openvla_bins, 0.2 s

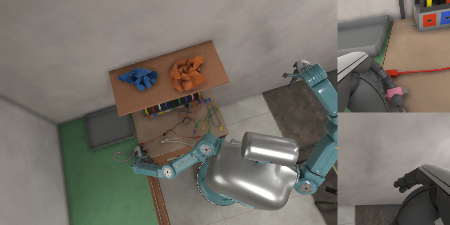R 600 -176 1066, 9 33 94, 38 -88 27, 96, tips 15 -12 123, 21 106 124, 4 106 125. L -180 276 1683, 45 -3 89, 64 71 -30, 3, tips 19 -33 106, 18 -60 107, 6 -43 68. Base. Camera 1653, -9 -33 -94

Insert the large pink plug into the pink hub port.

128 128 128 128 128 128 255 128 128 128 128 128 128 128 128 128 127 127 125 128 128 128 0 128 128 128 128 128 128 128 128 127 128 128 128
